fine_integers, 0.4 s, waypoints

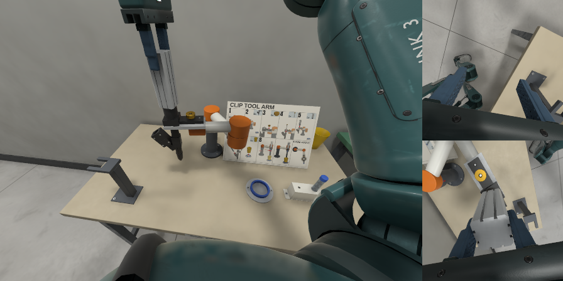R 511 -61 488, 0 0 -100, -80 60 0, 45. L 349 380 295, 0 -1 -100, 94 -33 1, 78. Base. Head -22 41. Camera 107 -32 567, 70 -28 -65, -37 -93 0
51105,-6103,48760,-14017,28102,-11,4486,34940,38047,29533,25576,18133,-2,7786,0,0,0,-3830,7116

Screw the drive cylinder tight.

51145,-6108,48686,-14141,28039,-11,6986,34951,38046,29531,25574,18135,-6,7786,-12,-4,-1,-3828,7116
